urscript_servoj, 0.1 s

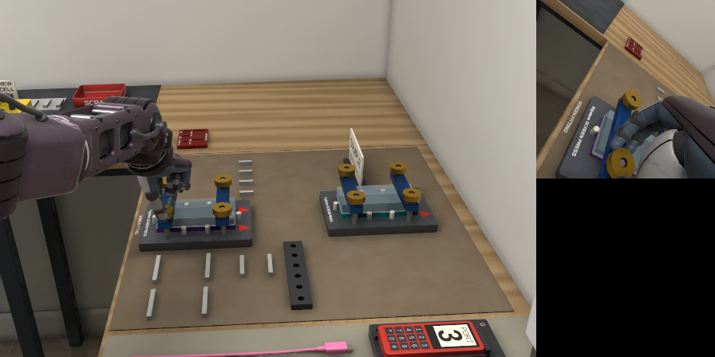R joints 91 79 -111 131 78 -38 -1, 369 -189 66, 0 1 -100, 58 81 0, 20, tips 2 23 103, 22 52 105, 6 59 105, -8 35 47, -18 35 43. Torso joints 618. Base. Camera 191 -968 537, 36 80 -48, 91 -42 -2
servoj([1.5801, 1.3799, -1.9327, 2.2878, 1.3540, -0.6599, -0.0186])
rq_move(191)
set_thumb([0.002, 0.023, 0.103])
set_index([0.022, 0.052, 0.105])
set_middle([0.006, 0.059, 0.105])
set_ring([-0.008, 0.035, 0.047])
set_little([-0.018, 0.035, 0.043])
set_torso([0.618])
set_base([0.000, 0.000, 0.0000])

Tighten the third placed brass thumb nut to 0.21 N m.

servoj([1.5816, 1.3801, -1.9308, 2.2863, 1.3477, -0.6624, -0.0086])
rq_move(142)
set_thumb([0.007, 0.013, 0.103])
set_index([0.022, 0.063, 0.105])
set_middle([0.006, 0.069, 0.104])
set_ring([-0.008, 0.035, 0.049])
set_little([-0.018, 0.035, 0.045])
set_base([0.000, 0.000, -0.0001])
